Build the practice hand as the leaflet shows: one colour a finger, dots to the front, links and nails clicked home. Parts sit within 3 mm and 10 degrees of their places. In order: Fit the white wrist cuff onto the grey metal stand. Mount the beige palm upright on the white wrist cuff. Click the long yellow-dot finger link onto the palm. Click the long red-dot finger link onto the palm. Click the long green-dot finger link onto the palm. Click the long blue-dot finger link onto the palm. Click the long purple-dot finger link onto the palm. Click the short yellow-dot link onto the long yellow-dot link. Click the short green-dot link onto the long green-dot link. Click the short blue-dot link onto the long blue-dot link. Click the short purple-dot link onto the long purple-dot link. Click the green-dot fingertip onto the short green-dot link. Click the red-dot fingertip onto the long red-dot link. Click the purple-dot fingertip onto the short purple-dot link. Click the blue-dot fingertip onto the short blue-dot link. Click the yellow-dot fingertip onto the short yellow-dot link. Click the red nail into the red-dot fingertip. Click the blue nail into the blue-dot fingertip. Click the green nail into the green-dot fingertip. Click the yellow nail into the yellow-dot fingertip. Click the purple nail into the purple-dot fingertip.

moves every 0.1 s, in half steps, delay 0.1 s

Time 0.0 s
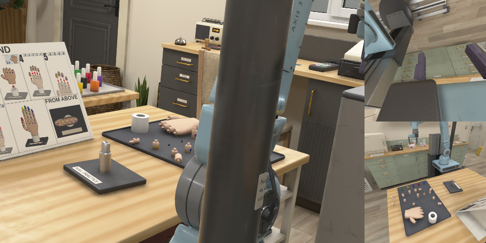C515 R586528482499600500564500577072e534464421

hold
B500497500
B500490500
B500480500
B500470500
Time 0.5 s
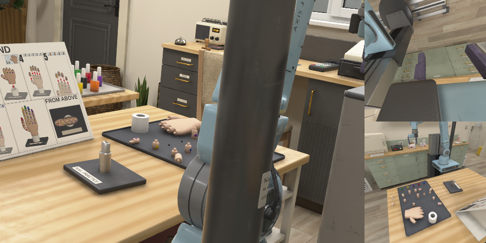C515 R587528484499600500564500577072e535464422

B500461500
B500453500
B500447500
B501441500
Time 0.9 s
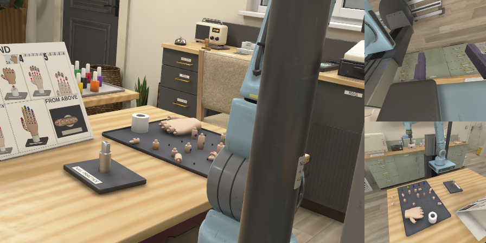C515 R599528498499600500564500577072e545464434

B501437501
B500434501
B500434500
B500434500
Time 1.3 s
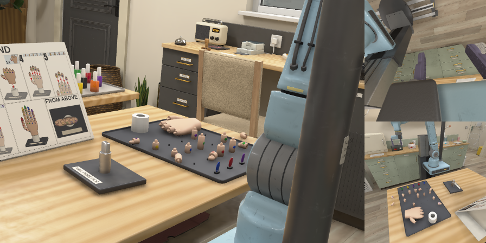C515 R616528519499600500564500577072e562464455

B500437500
B500440500
B500446500
B500453500
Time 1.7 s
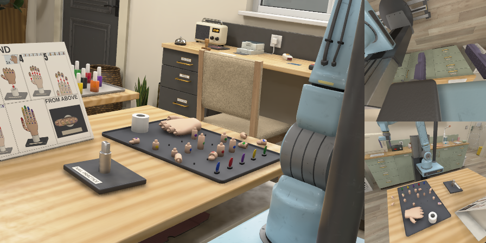C515 R634528540499600500564500577072e580464476

B500460500
B500469500
B500478500
B500488500
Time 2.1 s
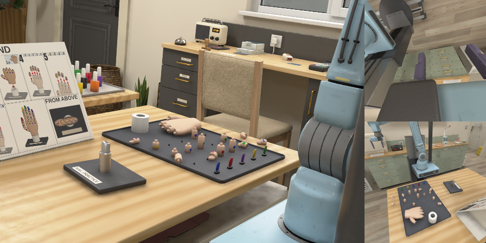C515 R644528553499600500564500577072e591464490

hold
hold
hold
hold
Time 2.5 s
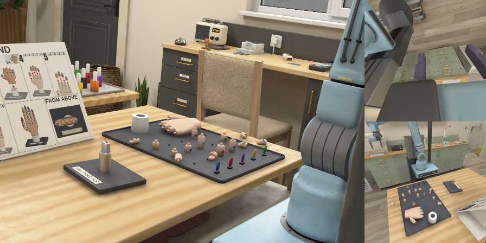C515 R645528554499600500564500577072e593464492

hold
R487506504
R471516510
R448526517500498500500
R432536524
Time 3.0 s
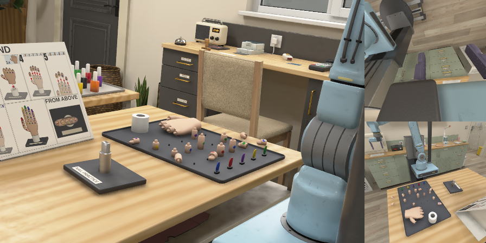C515 R642530555499600500564500577072e592464492

R412548531500496500500
R399556535500494500500
R391558537500492500500
R386560538501492499500
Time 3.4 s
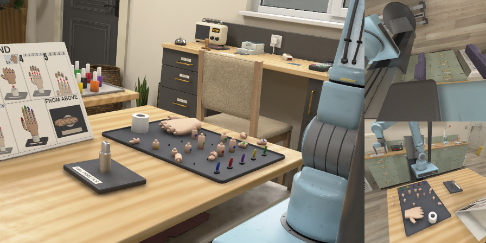C515 R624540561499600500562501579072e588463492

R386560538501492499500
R388560537500492500500
R389560539500494500500
R389558539501494501500
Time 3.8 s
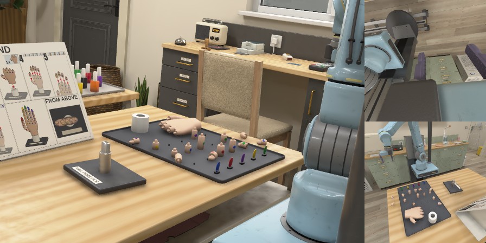C515 R600553569500600500557500582072e586464498

R386560538501492501500
R388560537500492500500e491522568
R389560539500494500500
R391558537501494501500
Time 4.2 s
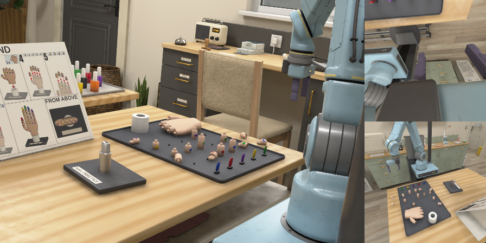C515 R575566577500600500552500585072e584468511

R396554535501494501500
R407548531500494500500
R430538524
R448528517
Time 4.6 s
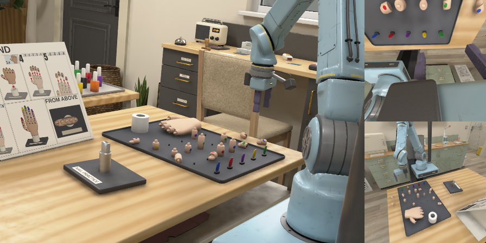C515 R553578584500600499548500587072e578474526

R474514510
hold
hold
hold
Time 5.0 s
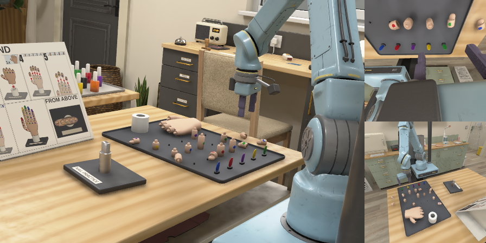C515 R546582586500600499548500588072e574478531

hold
R487502506
R471504513501498501500
R452508522501496504500
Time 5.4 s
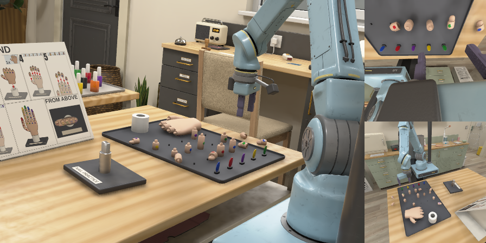C515 R544582587500600500548500588072e573478531

R435512527501494504500
R415516537501490507500
R399518543502486511497
R390520546504484513500
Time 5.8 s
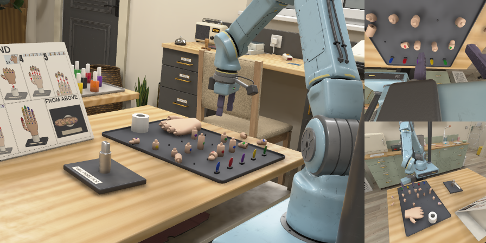C515 R528585594495600500543502590072e568483538

R386520547505484514500
R386520547505486514500
R383520550505484514500
R382520548506484513500
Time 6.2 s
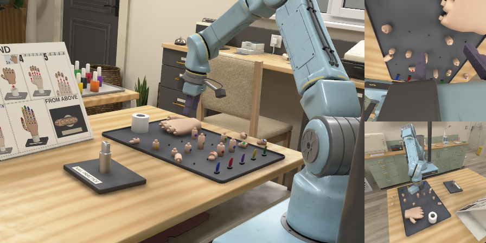C515 R504589604485599502531503595069e559494548

R387520548506486513500
R399518543505486512500
R413516538505488509500
R432510529504494507500
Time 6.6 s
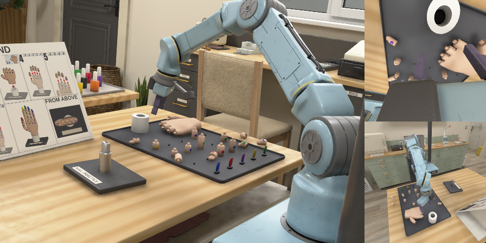C515 R481593613477597503520502598069e547510557

R451508520
R470506514501498501500
R483504508
R491500502
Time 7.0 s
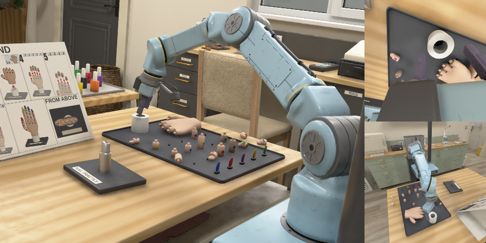C515 R471595617475597504518501598069e539520559

hold
hold
R501500501
R501502501
R500512500
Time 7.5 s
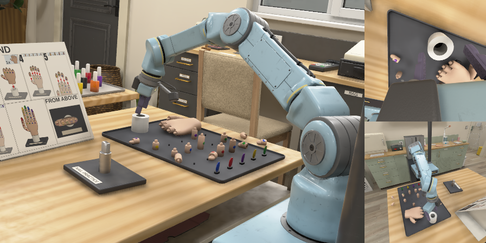C515 R471595617474597504518501598069e538521559

R497522497
R497534500
R499538501
R501532504
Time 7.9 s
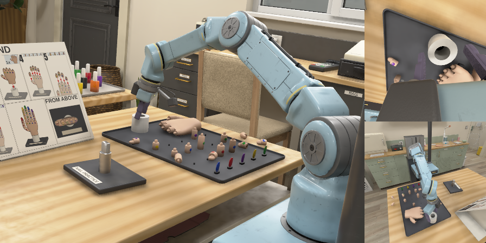C515 R470600617474597504518501598069e537523560

R503520506
R502510509
R501504507
hold
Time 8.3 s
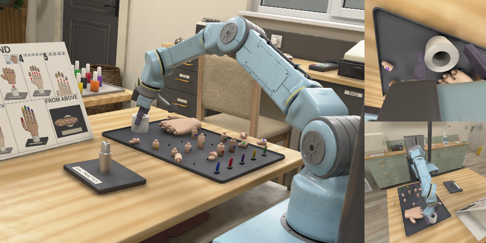C515 R471604619474597504518501598069e537526561

hold
R500500500500500500476
hold
hold
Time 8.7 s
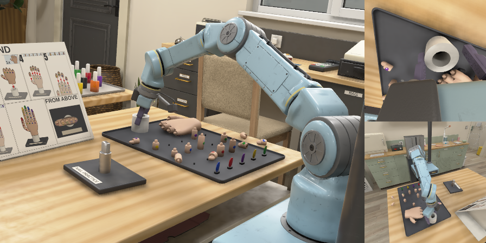C515 R471604619474597504518501598063e537526561

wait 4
R500500500500500500490
hold
hold
hold
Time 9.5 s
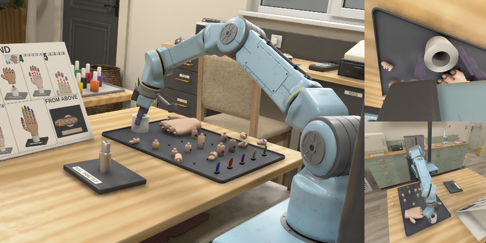C515 R471604619474597504518501598053e537526561

hold
hold
hold
hold
R500488500e507496502
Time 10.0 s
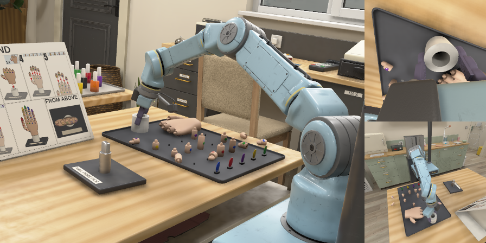C515 R471604619474597504518501598052e537526561

R499476499500502500500
R499460487500506500500
R493450469499512499500
R487448439497528497500
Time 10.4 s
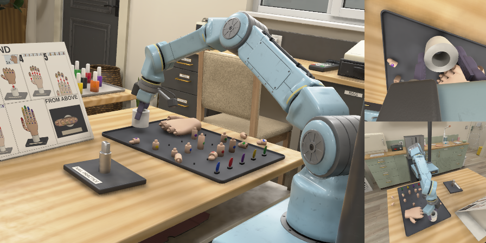C515 R470598617475597504521501598052e538523561

R482456409496546493500
R478462387496556493500
R477464383496560493500
R479466381497562494500
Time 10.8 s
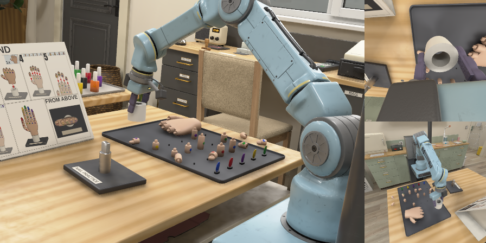C515 R466589597481598510553502584052e534505547

R476466379499562496500
R477466380499562496500
R476468381502562496500
R475470377503562497500
